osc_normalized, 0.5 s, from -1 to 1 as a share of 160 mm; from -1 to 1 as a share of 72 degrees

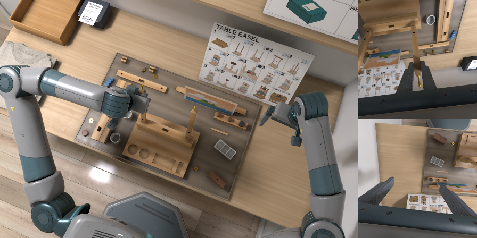R 633 -327 366, 0 0 -100, 0 100 0, 128. L 557 170 318, 47 3 -88, -7 100 0, 19. Camera 235 -135 1455, 25 12 -96, 43 -90 0

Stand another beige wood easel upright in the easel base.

[0.000, 0.000, 0.000, 0.000, 0.000, 0.000, -1.00, -0.008, 0.000, -0.031, 0.000, 0.000, 0.000, 1.00]
